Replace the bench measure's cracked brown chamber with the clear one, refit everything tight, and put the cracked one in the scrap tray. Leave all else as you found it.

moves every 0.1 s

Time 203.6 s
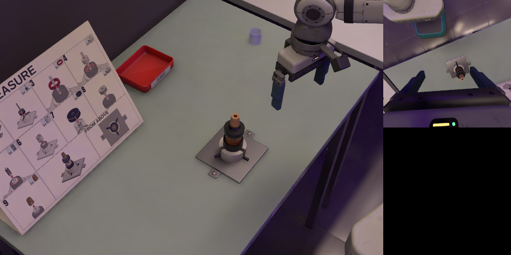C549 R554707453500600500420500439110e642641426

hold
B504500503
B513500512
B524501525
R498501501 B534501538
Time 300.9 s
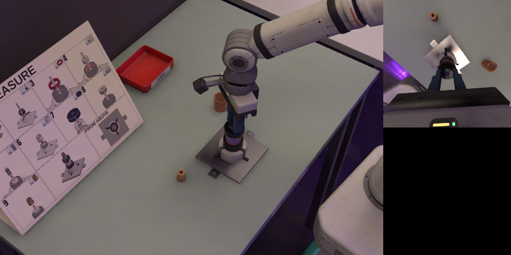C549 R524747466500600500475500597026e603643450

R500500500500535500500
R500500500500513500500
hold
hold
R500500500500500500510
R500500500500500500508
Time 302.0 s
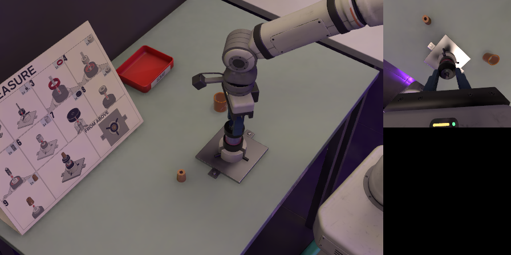C549 R524748466500600500471500596040e603643450

R501500500500442500500
R501500500500440500500
R500500500500440500500
R500500500500440500500
R500500500500440500500
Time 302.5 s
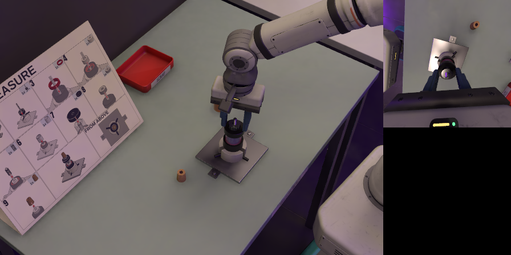C549 R524748466500600500402500517040e603643450

R500499500500440500500
R500499500500440500500
R500500500500440500500
R500500500500440500500
R500500500500440500500
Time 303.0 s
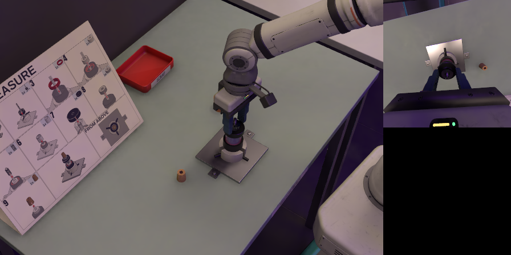C549 R524748466500600500441500419040e603643450

R500500500500440500500
R500500500501440500500
R500500500501440500500
R500500500500440500500
R500500500500440500500
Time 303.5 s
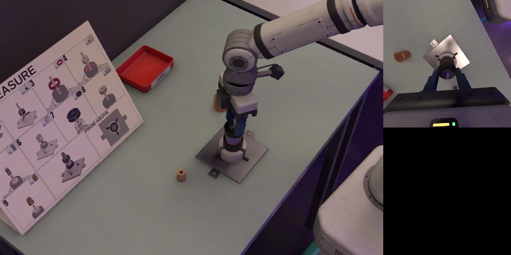C549 R524748466500600500546500411040e603643450

R500500500500440500500
R500499500500439500500
R500499500500440500500
R500500500500440500500
R500500500500440500500
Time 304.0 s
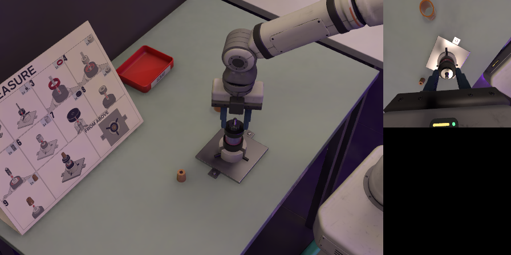C549 R524748466500600500600500502040e603643450

R500500500500440500500
R500500500500440501500
R500500500500440501500
R500499500500444500475
R500500500500464500500
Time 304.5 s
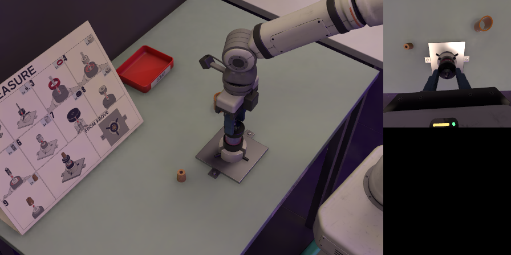C549 R524748466500600500548500588036e603643450

R500500500
R501500500500498500500
hold
hold
R500499500500505500500
R500499500500525500500
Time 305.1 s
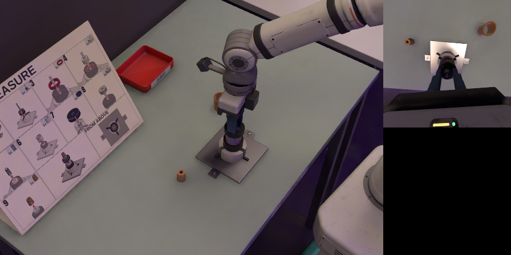C549 R524748466500600500546500589026e603643450

R500499500500547500500
R500500500500558500500
R500500500500560500500
R500499500500560500500
R500499500500560500500
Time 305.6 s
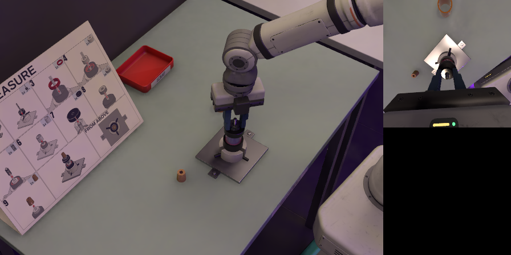C549 R524748466500600500599500510026e603643450

R500499500500560500500
R501500500500560500500
R501500500500560500500
R500499500500561499500
R500500500499561499500
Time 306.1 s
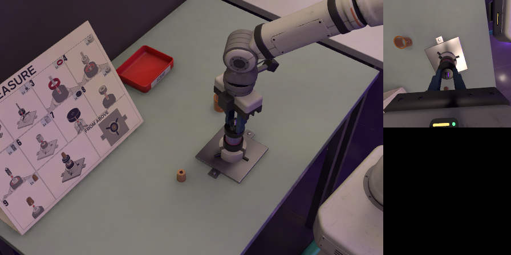C549 R524748466500600500553500415026e603643450

R500500500500560500500
R501500500500560500500
R500500500500560500500
R500500500499560500500
R500500500500560500500
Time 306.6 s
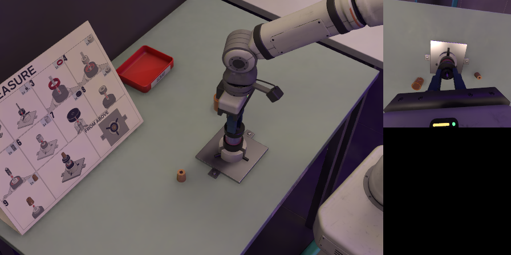C549 R524748466500600500447500415026e603643450

R500500500500561500500
R500500500500561500500
R500500500500560500500
R500500500500560500500
R501500500500560500500
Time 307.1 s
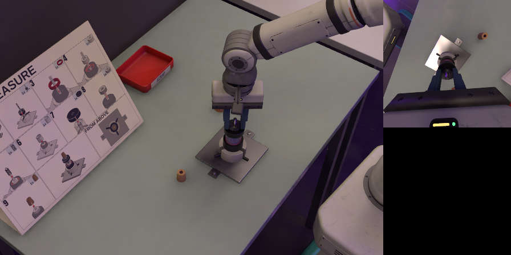C549 R524748466500600500400500510026e603643450

R501500500500560500500
R500500500500560500500
R500500500500560500500
R500500500500560500500
R500500500500557500500
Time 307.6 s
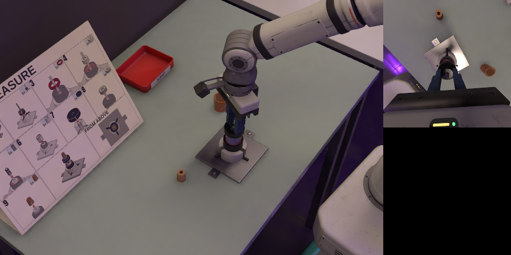C549 R524748466500600500465500593026e603643450

R500500500500536500500
R500499500500513500500
hold
hold
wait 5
R501499500500500500510
